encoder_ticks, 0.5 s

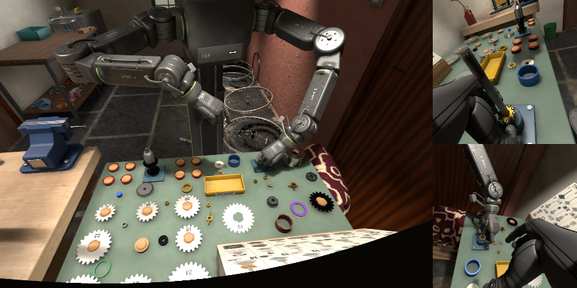R joints 68 66 -74 125 89 -51 17, 414 -130 1041, -24 24 -94, 71 70 0, 48, tips 12 -2 105, 12 81 105, 6 37 62, -8 33 55, -18 32 50. L joints 84 23 -131 76 -21 31 114, 466 41 838, -33 -9 -94, -27 96 0, 25, tips 13 -13 90, 13 -65 91, 5 -36 60, -9 -34 53, -19 -33 48. Torso joints 791. Base. Camera 910 -321 1404, -70 27 -66, 36 93 0
2820,2800,1204,3472,3066,1470,2237,48,12,-2,105,12,81,105,6,37,62,-8,33,55,-18,32,50,3000,2307,557,2918,1812,2401,3340,25,13,-13,90,13,-65,91,5,-36,60,-9,-34,53,-19,-33,48,791,0,0,2048

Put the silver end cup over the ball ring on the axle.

2820,2800,1204,3472,3066,1470,2237,48,12,-2,105,12,81,105,6,37,62,-8,34,54,-17,33,49,3083,2326,543,2974,1815,2418,3381,25,13,-14,90,13,-65,91,5,-37,62,-9,-34,55,-18,-33,49,791,0,0,2048
